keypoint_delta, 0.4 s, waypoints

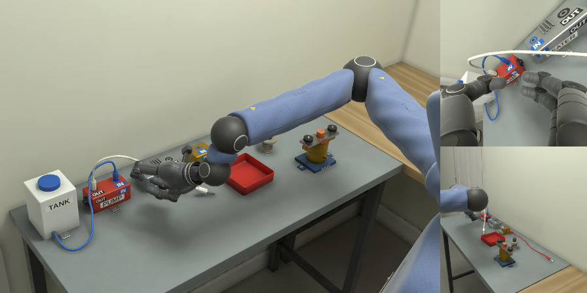R -142 972 1232, -69 55 48, 69 70 19, 26, tips 0 -25 159, 15 23 160, -15 23 160. Base. Camera 1072, 3 56 82, 100 -6 0

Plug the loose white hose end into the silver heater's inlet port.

R544488527524541498532545456t500500500i500500500m500500500 B500500500
